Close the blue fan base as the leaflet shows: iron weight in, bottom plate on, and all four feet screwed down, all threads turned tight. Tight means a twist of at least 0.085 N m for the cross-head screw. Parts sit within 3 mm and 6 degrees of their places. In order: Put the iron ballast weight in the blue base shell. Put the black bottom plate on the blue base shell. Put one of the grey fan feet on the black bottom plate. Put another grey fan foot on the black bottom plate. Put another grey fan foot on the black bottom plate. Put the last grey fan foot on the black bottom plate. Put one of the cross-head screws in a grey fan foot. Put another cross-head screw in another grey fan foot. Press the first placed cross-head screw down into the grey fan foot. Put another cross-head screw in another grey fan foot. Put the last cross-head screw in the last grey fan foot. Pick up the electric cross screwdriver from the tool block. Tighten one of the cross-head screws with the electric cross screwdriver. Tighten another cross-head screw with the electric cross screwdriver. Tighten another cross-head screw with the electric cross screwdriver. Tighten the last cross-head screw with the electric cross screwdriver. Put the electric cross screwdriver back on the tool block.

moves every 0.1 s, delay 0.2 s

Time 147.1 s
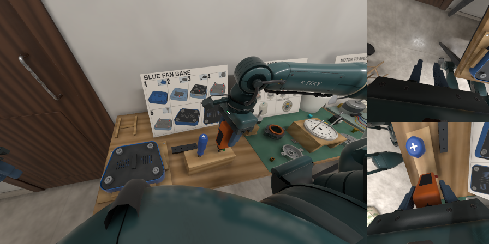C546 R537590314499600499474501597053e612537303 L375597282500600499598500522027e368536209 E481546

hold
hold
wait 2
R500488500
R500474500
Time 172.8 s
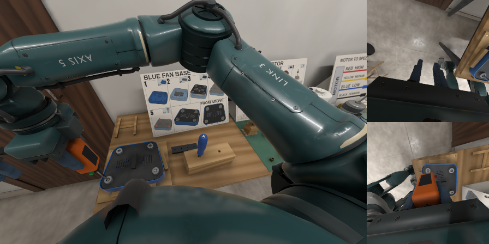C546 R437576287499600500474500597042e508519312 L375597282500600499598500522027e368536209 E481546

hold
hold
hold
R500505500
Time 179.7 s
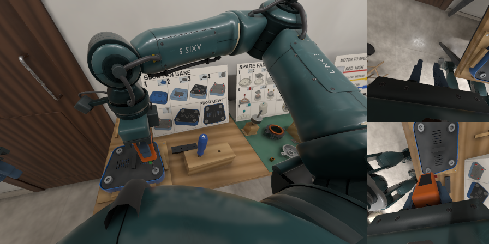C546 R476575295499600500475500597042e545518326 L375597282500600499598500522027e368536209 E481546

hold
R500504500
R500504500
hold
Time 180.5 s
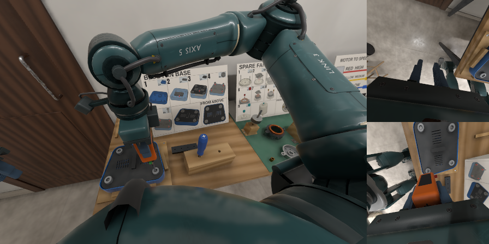C546 R476576295499600500475500597042e544518326 L375597282500600499598500522027e368536209 E481546

R500504500
hold
R500504500
hold
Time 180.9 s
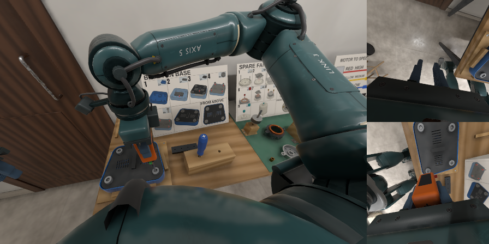C546 R476576295499600500475500597042e545518326 L375597282500600499598500522027e368536209 E481546

R499504500
hold
R500504500
R500504500
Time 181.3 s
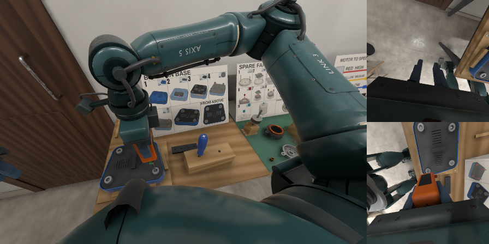C546 R476576295500600500475500597042e544518326 L375597282500600499598500522027e368536209 E481546

hold
R500504500
hold
hold
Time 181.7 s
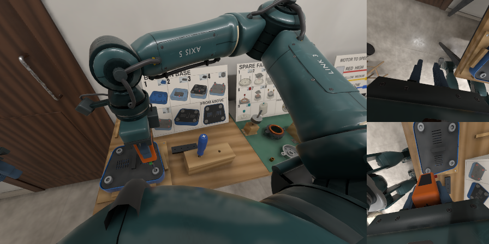C546 R476576295499600500474500597042e544518326 L375597282500600499598500522027e368536209 E481546

hold
hold
hold
hold
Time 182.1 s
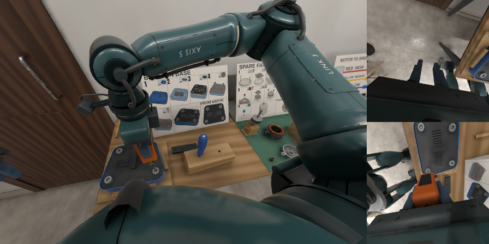C546 R476576295499600500474500596042e544518326 L375597282500600499598500522027e368536209 E481546

hold
hold
hold
hold
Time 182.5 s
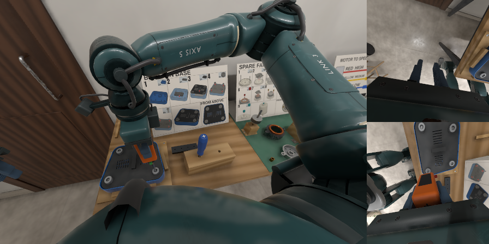C546 R476576295499600500472500596042e544518326 L375597282500600499598500522027e368536209 E481546

R499502501
R499500501
R500499500500500500500
R500497500500498501500
R500487501500498501500
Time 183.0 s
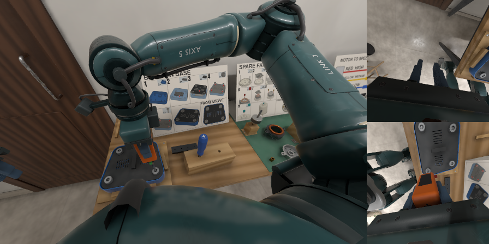C546 R476576295500600500472500596042e544518326 L375597282500600499598500522027e368536209 E481546

R502474503
R516473512
R531479523500501500500
R539487529
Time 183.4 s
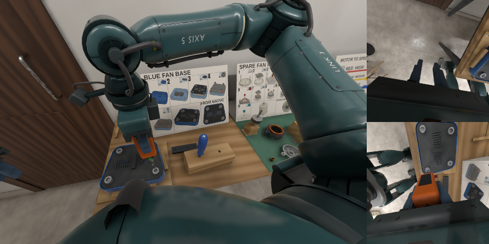C546 R477569296499600500470500595042e546517326 L375597282500600499598500522027e368536209 E481546

R542491530
R543494530500501499500
R544494528e548507490
R546494525500501500500e548508486
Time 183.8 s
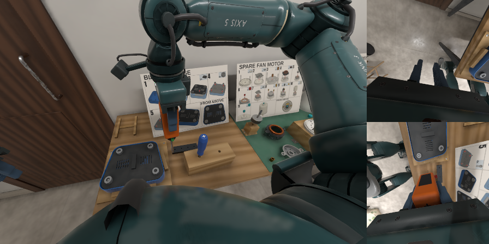C546 R494564309498600499471500596042e565518325 L375597282500600499598500522027e368536209 E481546

R548494520501501500500e547510483
R550496510501502499500e546510479
R551497500500502499500
R548498490
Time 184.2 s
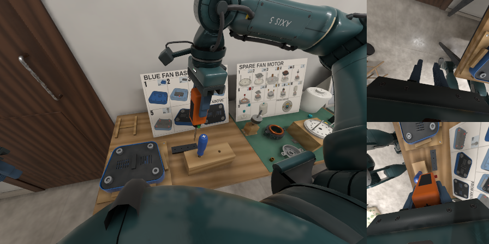C546 R515562318498600500473499596042e587522320 L375597282500600499598500522027e368536209 E481546

R542501485500501500500
R529509487
R517515492500501499500
R507518496
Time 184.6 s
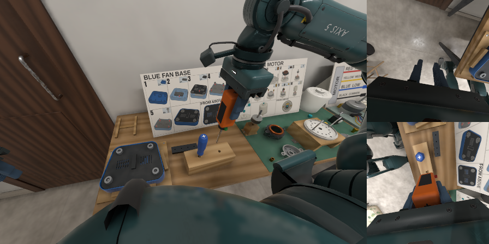C546 R534563314498600500475499597042e605528308 L375597282500600499598500522027e368536209 E481546

R502518498
R500511499
hold
R500499500
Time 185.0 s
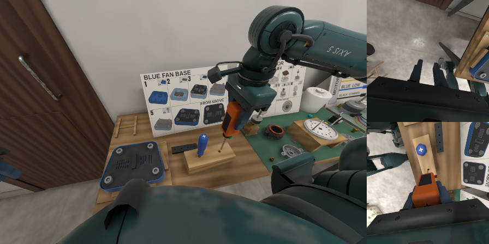C546 R538570313499600500476500597042e610533304 L375597282500600499598500522027e368536209 E481546

hold
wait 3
R499505501
R499512503
R500519502
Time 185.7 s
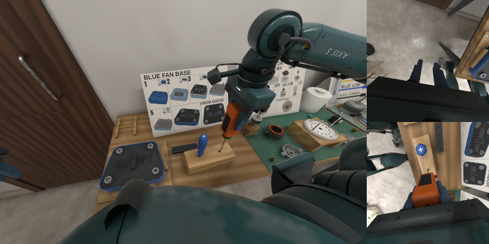C546 R537571313499600500476499597042e611533304 L375597282500600499598500522027e368536209 E481546

R500524500500500501500
R500528499
R500528499
R500522499
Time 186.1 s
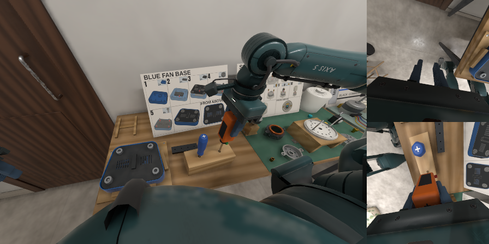C546 R537581314498600500476499597042e611536303 L375597282500600499598500522027e368536209 E481546

R500514499
R500506500
R499501500
hold
